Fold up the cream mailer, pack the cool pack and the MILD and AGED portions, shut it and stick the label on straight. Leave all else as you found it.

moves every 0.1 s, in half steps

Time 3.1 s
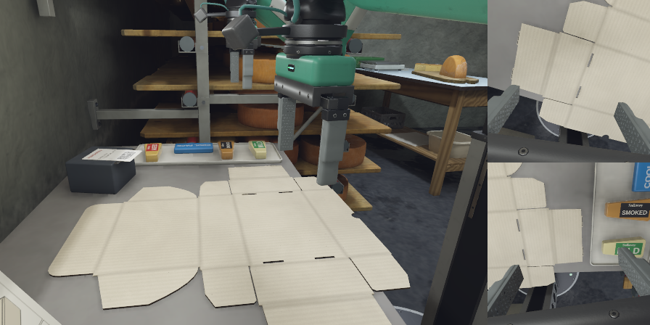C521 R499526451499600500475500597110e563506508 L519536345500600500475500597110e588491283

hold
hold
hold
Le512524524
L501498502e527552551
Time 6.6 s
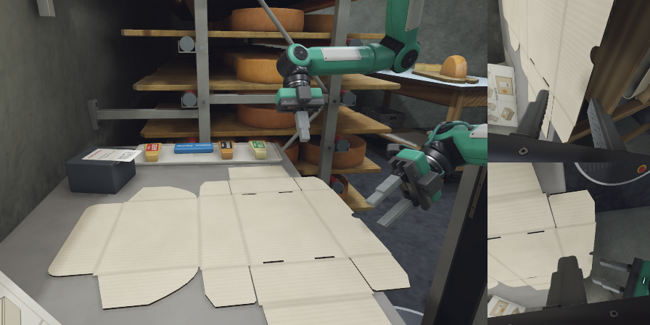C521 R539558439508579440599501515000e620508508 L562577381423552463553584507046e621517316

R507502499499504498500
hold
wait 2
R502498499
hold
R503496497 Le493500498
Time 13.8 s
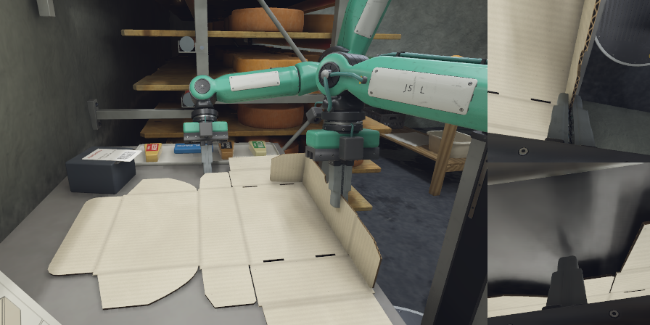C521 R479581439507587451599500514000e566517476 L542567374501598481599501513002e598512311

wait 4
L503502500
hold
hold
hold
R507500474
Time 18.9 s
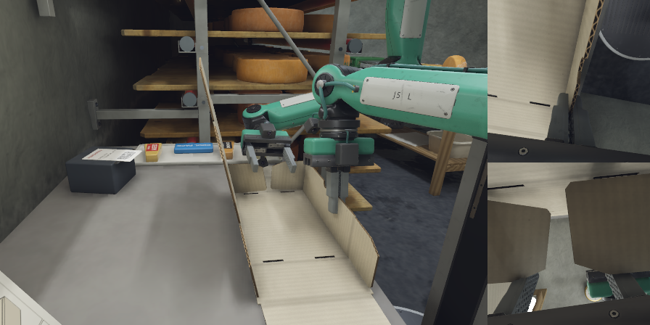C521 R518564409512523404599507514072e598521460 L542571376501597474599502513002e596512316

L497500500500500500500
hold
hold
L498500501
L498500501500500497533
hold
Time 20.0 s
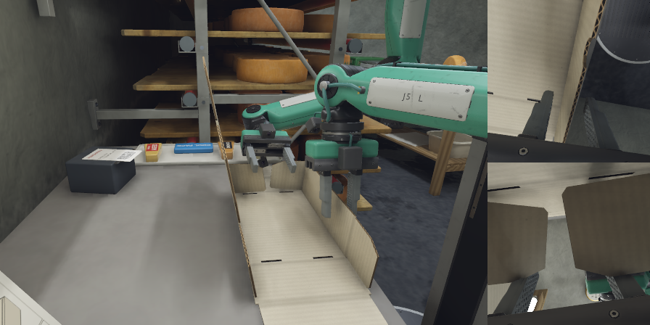C521 R518565409513523404599506514072e598521460 L543571371502598482599500513035e598512311

L507508396549500506500
L506504383556500508500
L504500395552500509500
L495498419542500507500
L466500456
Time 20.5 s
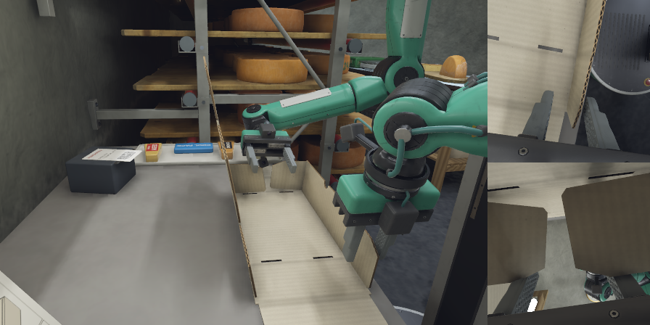C521 R518565409512524404599506514073e598521460 L543572345497597524599500513035e618499281

L437500487506500501500
L426500515
L431500529
R499518506 L443500545500500500500
L456500557
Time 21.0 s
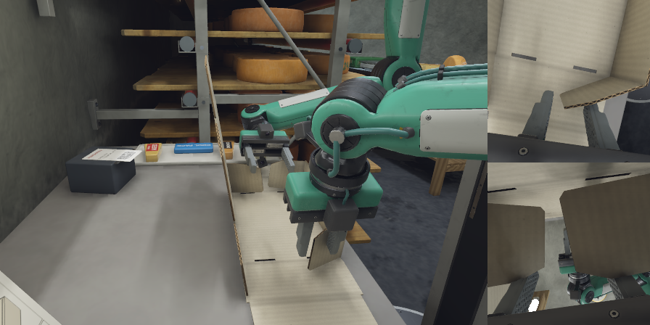C521 R517565409512524404599505514072e597521460 L527572351497597525599500512036e607501287

L471500566
L488498573
L509500573
L526500569
L543500558
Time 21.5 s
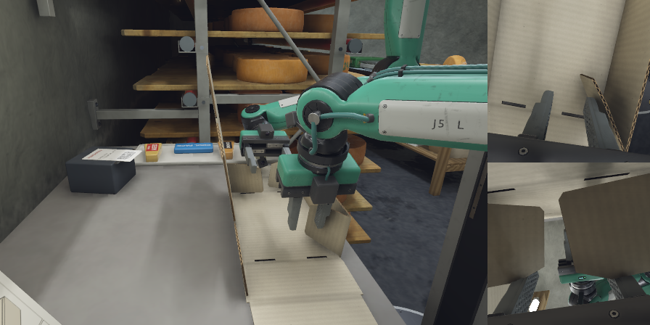C521 R517565409513524404599504514072e597521460 L528572368496597525599500513035e602506297

L543498542503496497500
L502492506510478487500
L454486470518458475484
L424480449526442468500
L420480442530436464470
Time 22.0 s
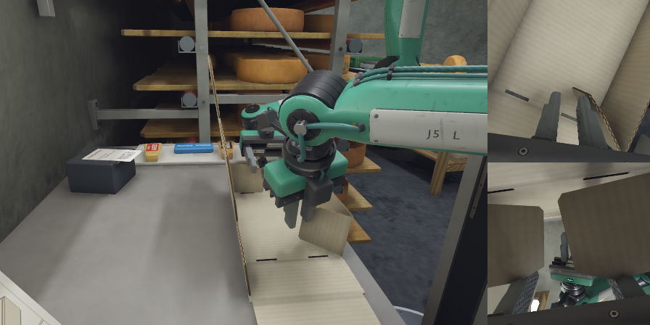C521 R517565409513524404599504514072e597521460 L521569364503592539588479542009e601507299

L441484435532432466500
L462488433533430467500
L475490430531428469500
L474490428531428469500
L474490428533428470500
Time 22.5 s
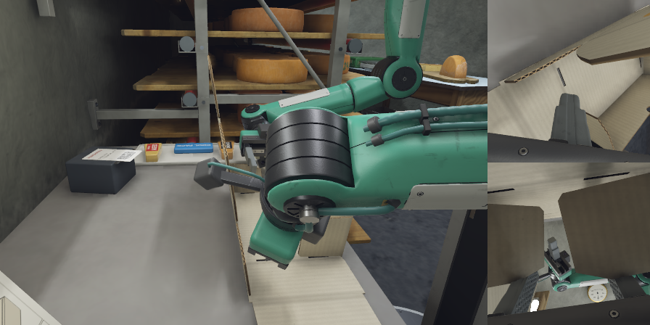C521 R517565409513524404599504514073e597521460 L511566346495576565536441572000e604508298

L472490429533430470500
L476492434529436473500
L472498448523448478500
L454516473513470487500
L440530500
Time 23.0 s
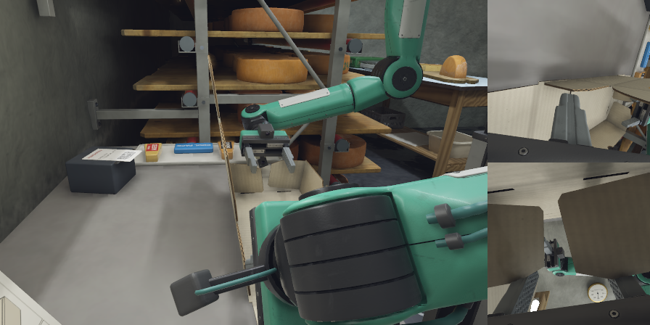C521 R517565409513524404599504514073e597521460 L504566332478564573492424564000e606509300

L462532529
L500528544
L550518541
L579508536497498503500
L579504536496490508500
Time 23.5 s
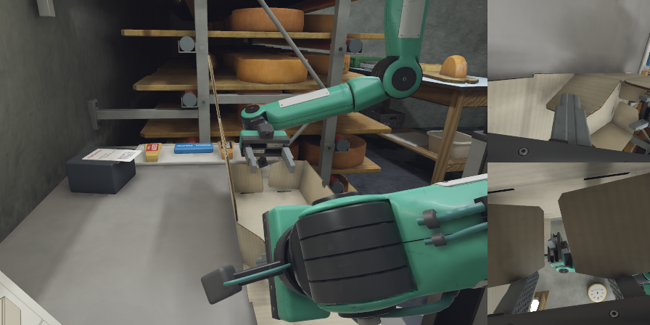C521 R517565409513524404599504514072e597521460 L508572341477565573492424565000e610512304

L564502546493484514500
L546500561490478519500
L528500571488476520500
L507498575490480519500
L489498571490486513500
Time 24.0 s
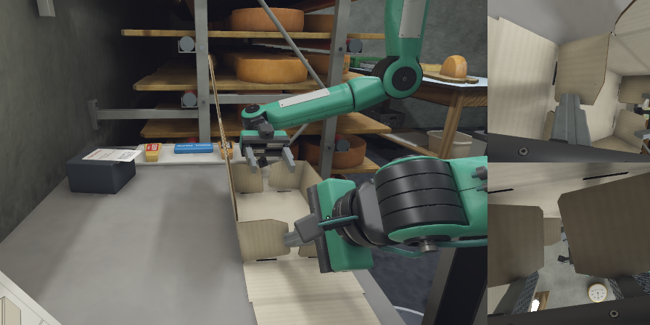C521 R517565409513524404599504514073e597521460 L518572357453564560492429570000e634516312

L471500566492490509500e497518559
L456500557495492507500
L446500545495494504500
L445498530495496504500
L463500515497498503500
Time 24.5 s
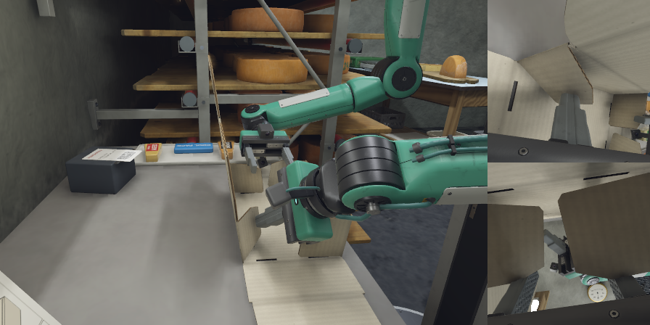C521 R517565409513524404599504514073e597522460 L507572369446564554491432572000e628520325

hold
hold
hold
hold
L500498500
L508492488501508492500
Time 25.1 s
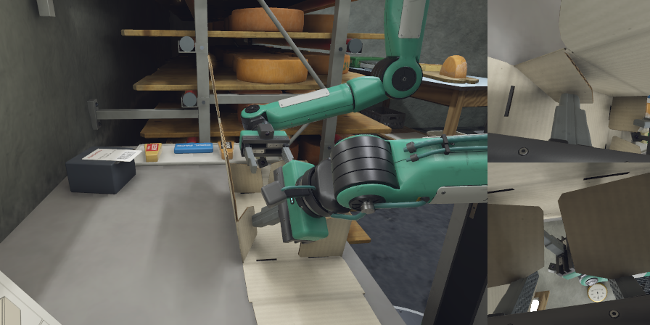C521 R517565409513524404599504514073e597522460 L507572369446564554491432573000e627520325

L520484468503518482500
L530482433498528470500
L537484404492532462500
L539494384477528460500
L543508376461520465500
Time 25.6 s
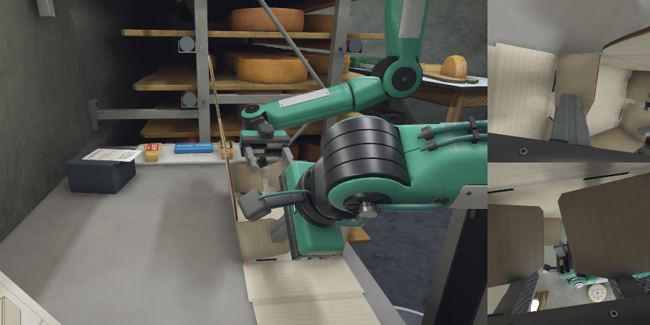C521 R517565409513524404599504514072e597522460 L514569350477579557490440579000e618514306

L546520371444512471500
L547526369435506476500
L543532376434504480500
L537538394442504483500
L525542430460502489500
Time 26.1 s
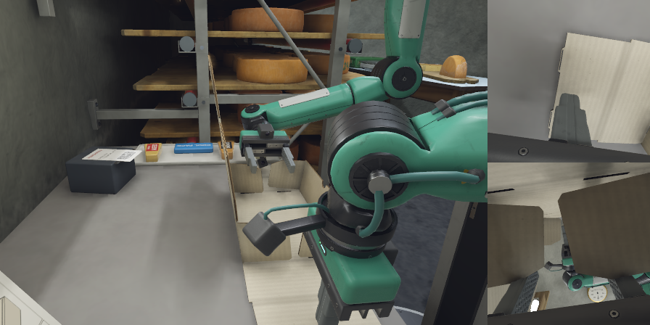C521 R517565409513524404599504514073e597522460 L525576317497599510488490599000e616506292

L513540463478500495500
L505532491490500498500
L499522506
L497512518
L496502524
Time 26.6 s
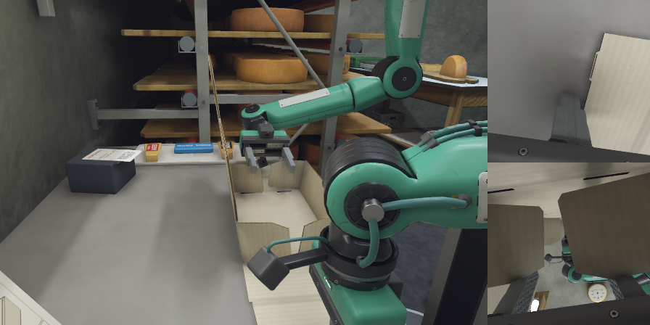C521 R517565409513524404599504514073e597521460 L527583313500600499488501599000e615507293

L496494524
L497486518506500501500
L497482513528500503500
L498482517553500508500
L498480517565500509500
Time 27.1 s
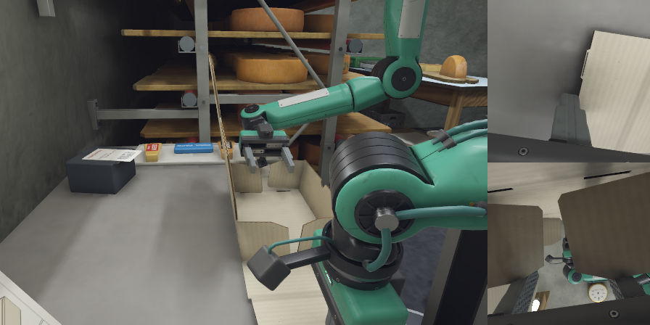C521 R517565409513524404599504514073e597522460 L527581316498598518488482598000e617506292

L497478521567500509500
L496476524566500510500
L496476527560500510500
L495478535545500507500
L495482538527500504500
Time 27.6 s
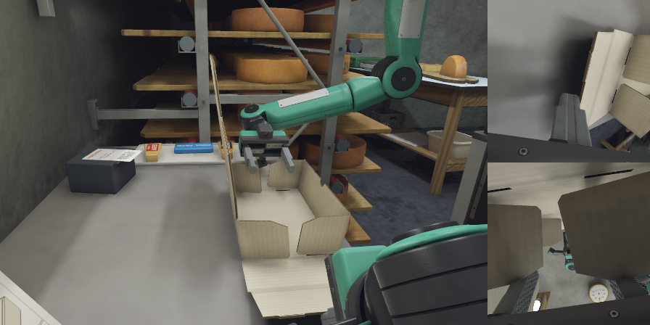C521 R517565409513525404599503514073e597522460 L526575322492575566492433574000e619507293

L498490525511500501500
hold
L500498503
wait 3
L500498503
L498496504
hold
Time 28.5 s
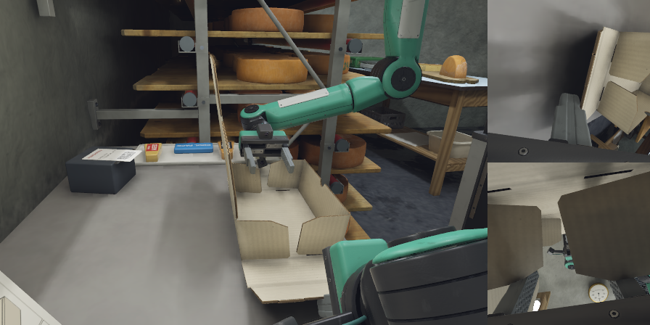C521 R517565409513524404599503514073e597522460 L525574324492571570492430571000e619508294

L498498504
hold
hold
L492498528
L484496552503502500500
L484496565506502501500
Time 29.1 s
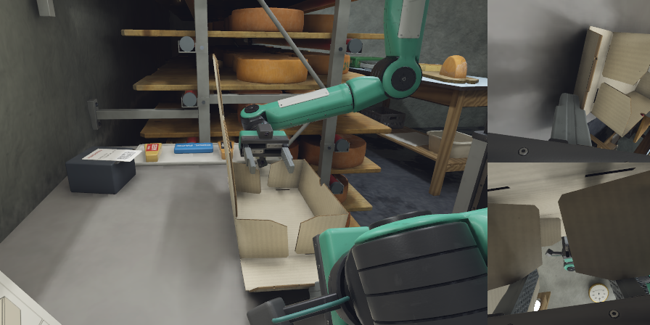C521 R517565409513525404599503514073e597522460 L523573330492570571493429570000e617509296

L490498563511500501520
L495496551511500501500
L501492541510500502540
L502488530506500501526
L500488528503500500529
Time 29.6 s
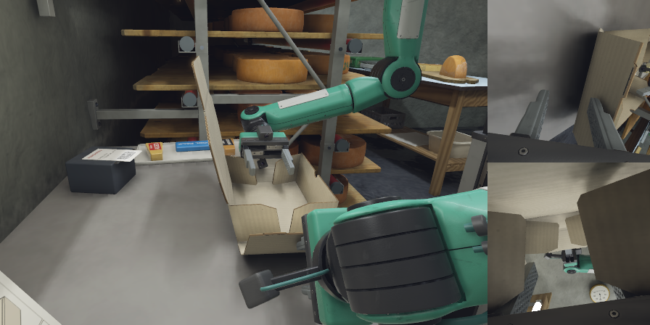C521 R517566410513525404599502514074e597522460 L522571340492565576493424565055e617511300

L497488537513500503500
L496486548524500504516
L495484556525500502500
L495480556517500502493
L495474556497500500500
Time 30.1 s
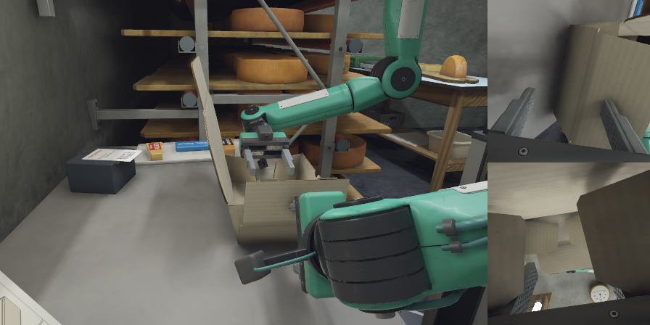C521 R517566410513525404599502514074e597522460 L521567352491552585495415552075e616514306

L496472555483500498492
L495476554477500498500
R503502500 L497486549476500496500
L497498537465500495500
L499508521454500494500
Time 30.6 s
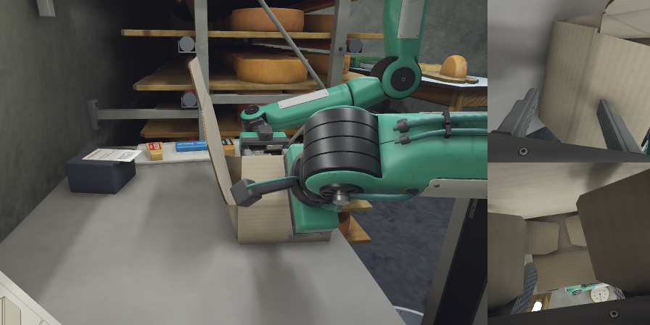C521 R517566410513525404599502514074e597522460 L520563364493572569492431572068e615514308

R504502499 L501514510445500494500
L499516506442500493496
L501520504442500493500
L501528502441500492493
L502540496441500492500
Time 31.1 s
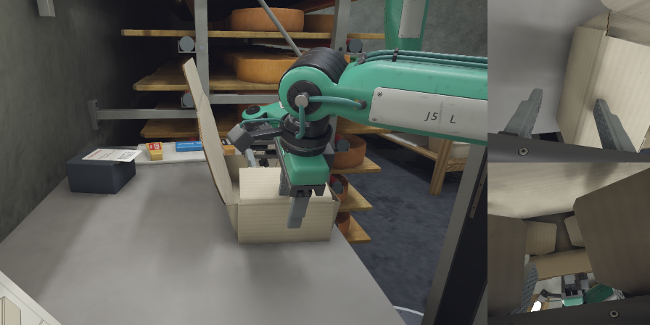C521 R518566410513525404599502514074e597521460 L519564366496595531490468594059e605513309

L504558492443500491492
L504578489452498493500
R492504499 L492504499500500500500
L492506499509500498500
R496502498500500500500
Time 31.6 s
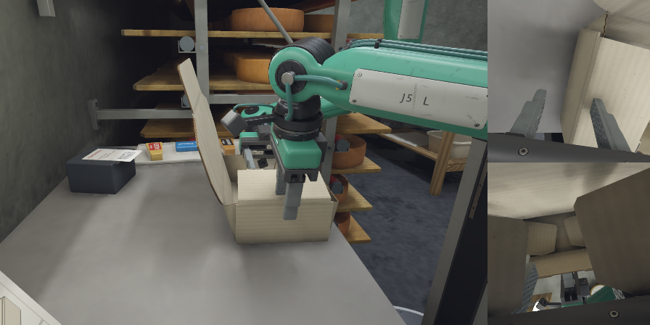C521 R517566409512525404599502513074e597522460 L517562366498598518491482598051e601513311

hold
L507508499
hold
hold
R502502499
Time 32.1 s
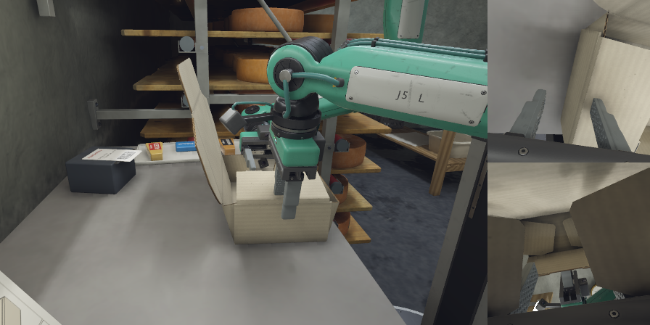C521 R517566410512525404599501513074e598522460 L517562366497599516490484598052e600513312

hold
hold
hold
hold
hold
